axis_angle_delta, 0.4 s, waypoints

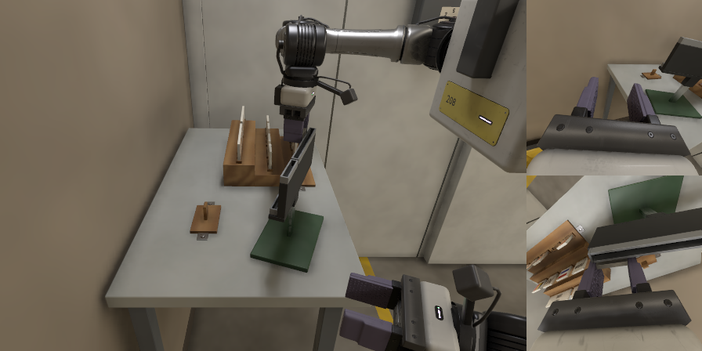R 437 -13 213, 2 -1 -100, 34 94 0, 39. L 400 367 143, 94 -35 1, -35 -94 0, 48. Base. Camera 523 624 474, -3 -87 -50, -100 2 2

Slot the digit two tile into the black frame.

right position: -0.1 0.0 -0.9; rotation: -0.32 -0.89 -0.32 0.3; gripper: 0.0
